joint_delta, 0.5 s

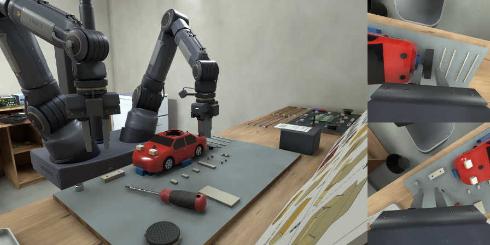R joints -9 8 -2 111 -21 65 43, 378 -225 119, 0 1 -100, 44 90 1, 28. L joints -22 23 -11 109 -19 54 30, 414 158 59, 1 0 -100, -10 99 0, 32. Torso joints 404. Base. Camera 881 -495 298, -64 74 -23, 76 65 -1

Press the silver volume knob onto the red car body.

R557506446574476390527500 L500500500500500500500500 B500500500
